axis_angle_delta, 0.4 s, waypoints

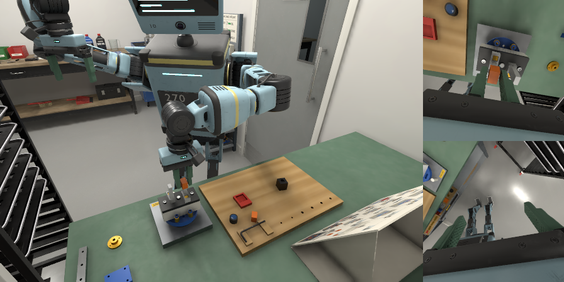R 410 -257 410, 0 0 -100, 0 -100 0, 110. L 547 121 159, 0 0 -100, 58 -82 0, 23. Base. Camera 1008 296 603, -83 -16 -53, -19 98 0

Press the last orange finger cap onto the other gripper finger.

right position: 0.0 0.1 0.0; rotation: -0.22 0.97 0.08 0.1
left position: -0.3 2.8 3.3; rotation: -0.07 -0.17 0.98 0.5
base: 0.0 0.0 0.0
